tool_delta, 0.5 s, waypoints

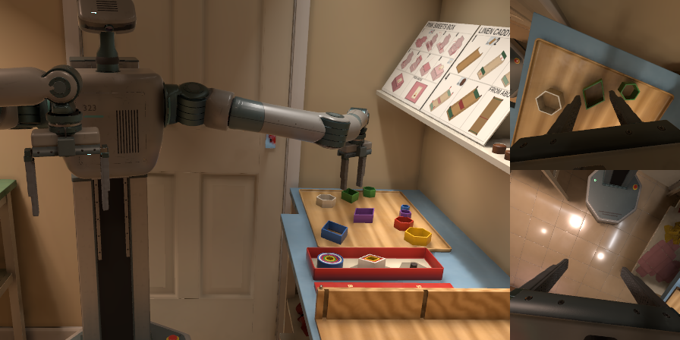R -375 420 1044, 0 100 0, 95 0 32, 128. L 388 632 1881, 0 100 0, 84 0 54, 69. Base. Camera 694, 1 30 95, 100 -4 0

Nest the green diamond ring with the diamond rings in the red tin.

R500500500500500500500 L500499532500500500500 B500500500
